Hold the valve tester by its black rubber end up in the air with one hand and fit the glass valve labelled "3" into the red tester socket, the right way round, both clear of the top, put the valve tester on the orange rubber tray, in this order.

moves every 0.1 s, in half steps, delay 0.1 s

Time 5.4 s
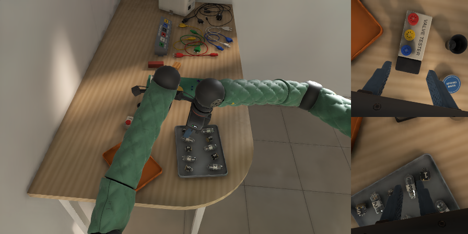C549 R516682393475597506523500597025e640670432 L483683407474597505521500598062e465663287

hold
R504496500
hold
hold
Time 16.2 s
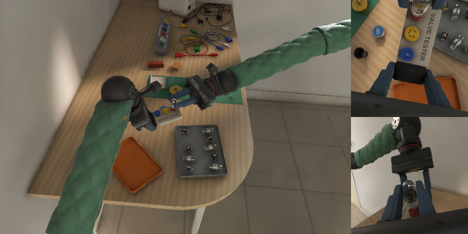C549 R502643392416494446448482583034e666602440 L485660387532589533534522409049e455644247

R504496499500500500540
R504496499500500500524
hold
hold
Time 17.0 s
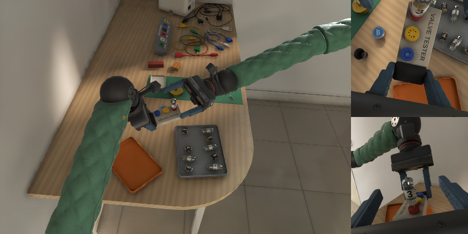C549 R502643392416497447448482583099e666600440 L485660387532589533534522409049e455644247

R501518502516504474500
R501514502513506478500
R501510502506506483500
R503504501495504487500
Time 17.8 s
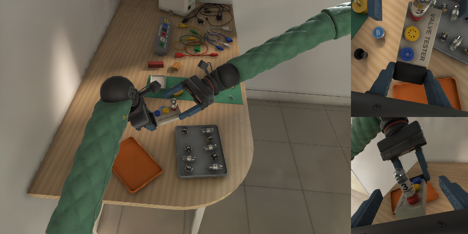C549 R501648392415520451455519587099e659575428 L485660387532589533534522409049e455644247

R503496497414520452500e459462467
R504498499414520451500
R504496500419520453500e475492486
R503496501422520456500e498530516
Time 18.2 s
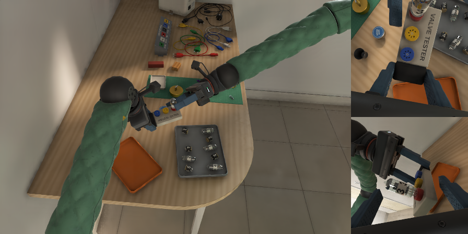C549 R501648392415520451486580558099e655568423 L485660387532588533534522409049e455644247

R504498500442514467500e505546528
R504498500470506484500e500536522
R504498499490502496500
R501496497
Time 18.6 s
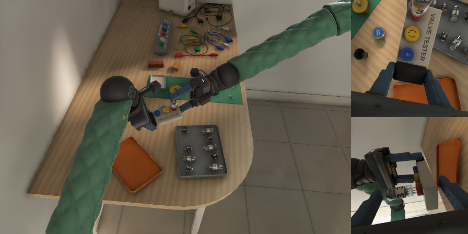C549 R501648393415520451508596526099e658574427 L485660387532589533534522409049e455644247

hold
hold
R504498500500500500460
R504498500500500500460
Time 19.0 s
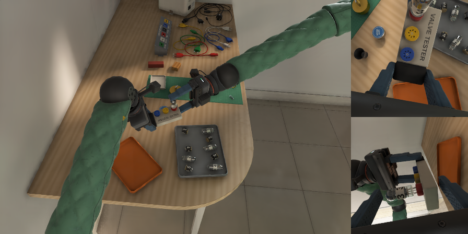C549 R501648392415520451508596526099e658574427 L485660387532588534534522409049e455644247

R504496499500500500460
R503496497500500500460
R503496497500500500460
R503496497500500500460
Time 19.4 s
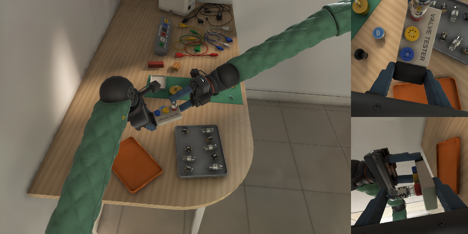C549 R501648392415520451508596526076e658574427 L485660387533588534534522409049e455644247

R502496499501500502460
R502496499501500502460
R504496499500500500500
hold
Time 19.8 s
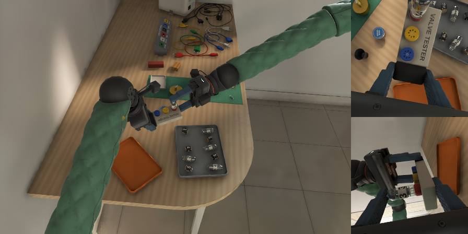C549 R501648393415520451508596526076e658574427 L485660387533588534534523409049e455644247

hold
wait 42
R502496499500500500522
hold
hold
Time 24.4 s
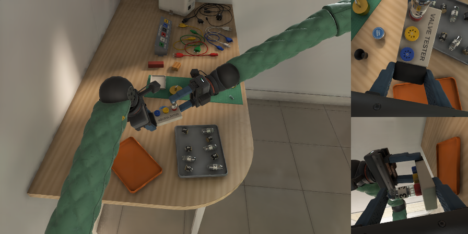C549 R501648392415520451508596526078e658574427 L485660387533588534534522409049e455644247

hold
R504496499501500502500
R504496499509498505500
R504498499520496512500
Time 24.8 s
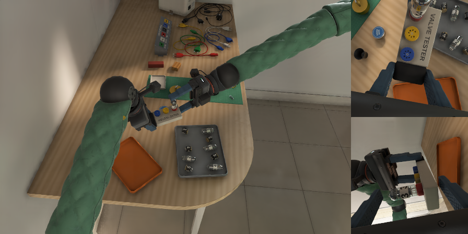C549 R501648392415520451508596526098e658574427 L485660387532589533534522409049e455644247

R504498499539490523500
R504498499562486536500
R503498501575482541500
R504498500577482542500
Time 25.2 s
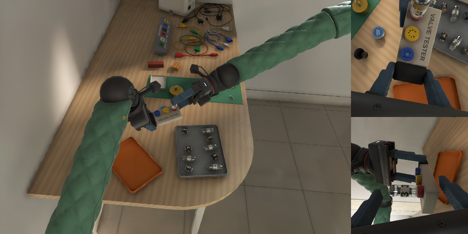C549 R501648392415520451489584553098e661579431 L485660387532588533534522409049e455644247

R503494497576482545500
R504498499576482545500
R502498499575482543500
R502496499575482541460e497542514
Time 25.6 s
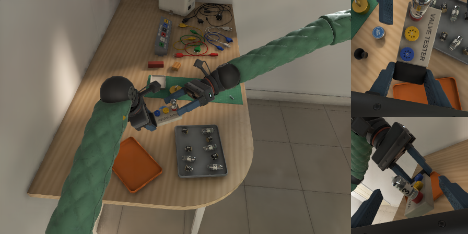C549 R501648392415520451459532585098e665590436 L485660387532589533534522409049e455644247

R504496499556486532460e492528507
R504496499532492520460
R503488497514498509460
R502480495503500503474
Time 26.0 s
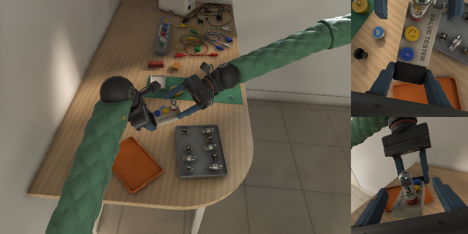C549 R501648392415520451448482583057e667597439 L485660387532589533534522409049e455644247

R501476493
R501478493
R501484497500500500500
hold
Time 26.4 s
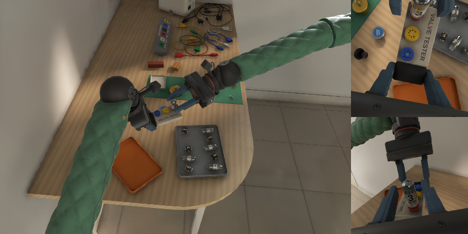C549 R501644391415520451448482583041e667594438 L485660387532589533534522409049e455644247

R504496499
R504498499500500500460
hold
hold
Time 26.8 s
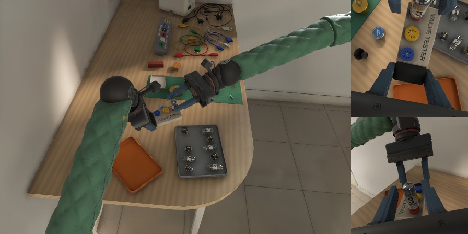C549 R501644391415520451448482583041e667594438 L485660387532589533534522409049e455644247

hold
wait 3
R504494499
hold
R504492499
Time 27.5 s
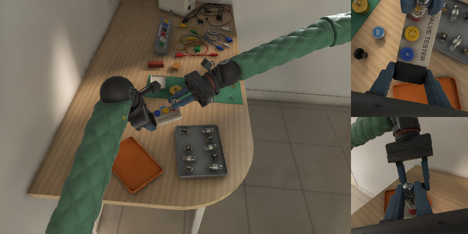C549 R501644391415520451448482583018e667593438 L485660387533588533534522409049e455644247

R501492497
hold
R504494499
hold
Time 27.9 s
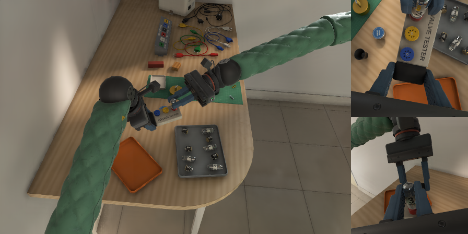C549 R500643391415521451448482583018e667593437 L485660387533588534534522409049e455644247

hold
R504494499500500500522
hold
hold
hold
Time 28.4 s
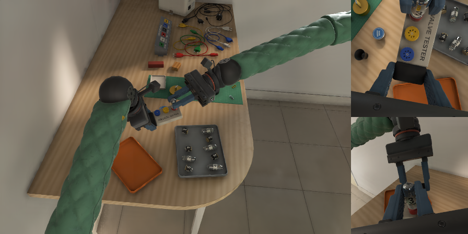C549 R500643391415521451448482583030e667592437 L485660387533588534534522409049e455644247

hold
R513496506
R529492514500500500540
R551486525500500500540
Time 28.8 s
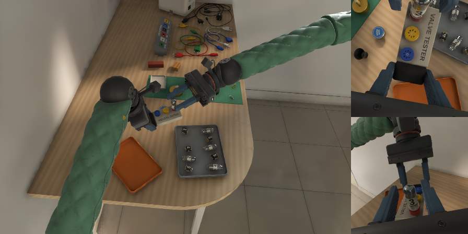C549 R502643392415521451448482583050e670592438 L485660387532589533534522409049e455644247

R569482533501500497540
R568484525505500491530 L503496497500498500500
R558490509512498482500 L500500496499492498500
R552494501516498474500 L497506488497482499500
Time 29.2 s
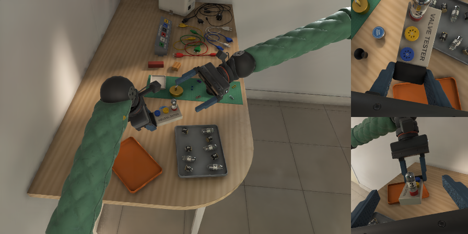C549 R515640398416526452447482583110e680578433 L485660387532589534535522409049e455644246

R556492499516500470500 L495510483497474497500
R560494500517500467500 L497510482497470497500
R564492505519500467500 L495510483495466498500
R558492505517500472500 L497512482494464496500
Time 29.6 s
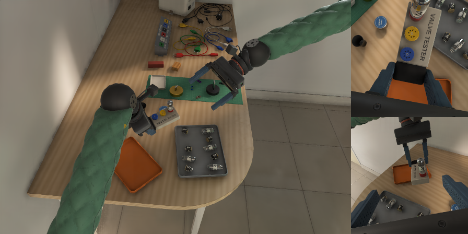C549 R527639398425549456443484581110e681547413 L484663383526589537554519418049e455644240

R547494505515500477500 L494514481494464496500
R529498503509500484500 L495514483494466496500
R513498501505500491500 L494514481494464496500e501496480
R506500500 L494514481495464498500
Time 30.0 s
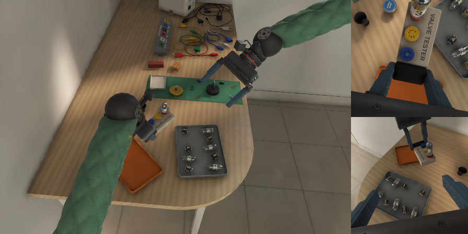C549 R536638399433563461441486580110e679535401 L482667379518590539575513435049e455644235

L496512480495466498500
L497514477494464496500
L495510476494464496500
L495510476495464498500
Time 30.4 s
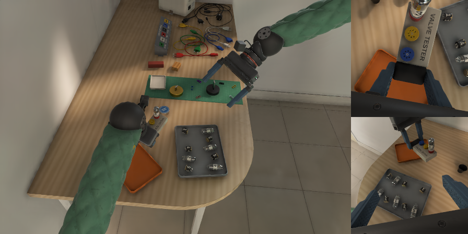C549 R536639399433564462441485579110e679534400 L481671375511591539589509455049e456643231

L496512478495464498500
L494512481495466498500
L496514478495466498500
L496514478494464496500
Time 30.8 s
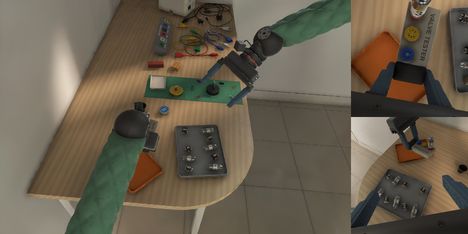C549 R536639399433564462441485579110e679534400 L479675370501593537599505484049e456643227

L496512478494464496500
L496512478495464498500
L497512475495464498500
L495514476495464498500e500500500
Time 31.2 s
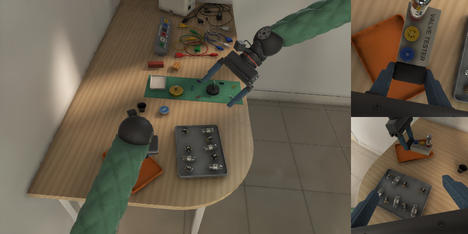C549 R536639399433564462441485579110e679534400 L477678365494595532599502512049e456644224

L496514478496464495500e500498500
L496510478497466497500
R502496499 L496512480495470498500
L500516485495480498500
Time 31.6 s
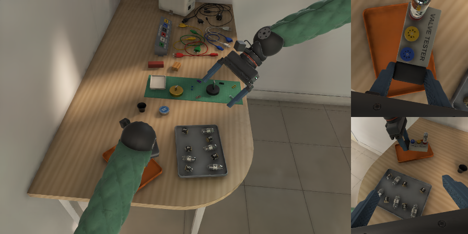C549 R536638399433564462441485579110e679535400 L475682360489596526593500538049e457643223

L501520493497488499500
L503522497
L502524499
L502524499
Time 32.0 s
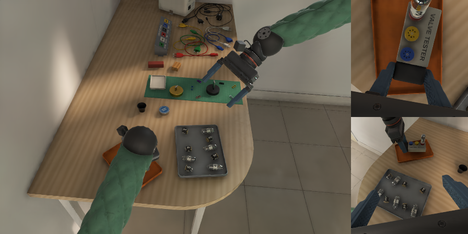C549 R536639399433564462441485579110e679535400 L475687359488596524589500545049e457645222

L504522499
L504516499
L502508499
hold
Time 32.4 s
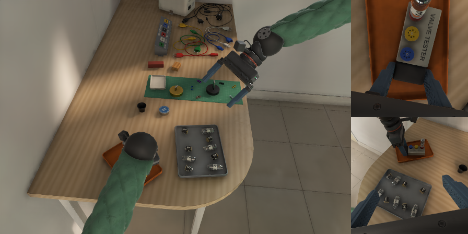C549 R536639399433564462441485579110e679535400 L475692359488596524589500545049e457646222

L503500501
hold
hold
L502500499501500502511
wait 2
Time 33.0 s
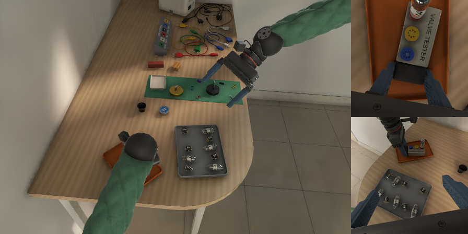C549 R536639399433564462441485579110e679535400 L475693359488596524589500545060e457647222

hold
hold
L504488499
L504476499
L505454496
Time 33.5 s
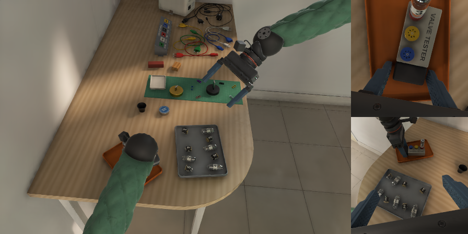C549 R536639399433564462441485579110e679535400 L475692359487596524589501545060e457646222

L509438490500500500540
L513428480500500500540
L518426469500500500540e501478487
L521424461500500500531e502474478
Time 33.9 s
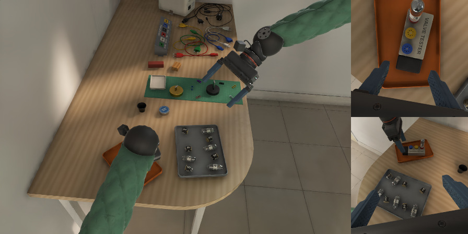C549 R536639399433564462441485579110e679534400 L477679355487596524589500545090e457642219

L522432459
L518450469
L510472483
L506488493
